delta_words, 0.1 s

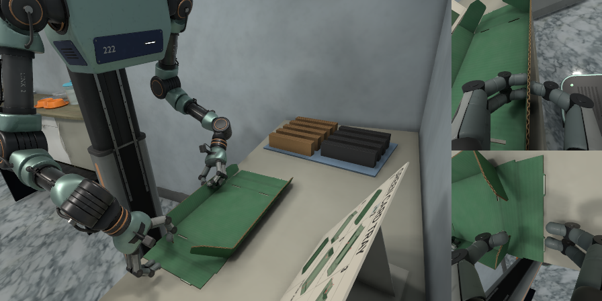R -195 497 509, 40 87 29, -50 47 -73, 50, tips 0 -34 131, 12 33 132, -12 33 132. L -104 521 815, -23 60 -77, -77 37 52, 0, tips 0 9 129, 12 -6 130, -12 -6 130. Base. Camera 547, -4 43 90, 100 9 0

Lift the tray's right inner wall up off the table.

R down 7 away 1 close 1t500500500i500500500m500500500 L up 9 near 1 tipaway 0 open 1t500489493i500509495m500509495 B500500500
